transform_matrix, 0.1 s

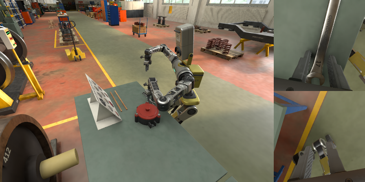R 358 -269 129, 0 0 -100, -37 -93 0, 26. L 324 146 13, 0 0 -100, -87 -50 0, 32. Base. Camera 404 1086 774, 4 -82 -58, -100 -6 0
right matrix: 0.928 -0.371 -0.002 0.358 -0.371 -0.928 0.000 -0.269 -0.001 0.001 -1.000 0.129; gripper: 0.026
left matrix: 0.495 -0.869 0.003 0.324 -0.869 -0.495 -0.002 0.146 0.003 -0.002 -1.000 0.013; gripper: 0.032
base: 0.000 0.000 0.000

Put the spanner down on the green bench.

right matrix: 0.928 -0.372 -0.001 0.358 -0.372 -0.928 0.000 -0.269 -0.001 0.000 -1.000 0.129
left matrix: 0.495 -0.869 0.003 0.324 -0.869 -0.495 -0.002 0.146 0.003 -0.002 -1.000 0.021
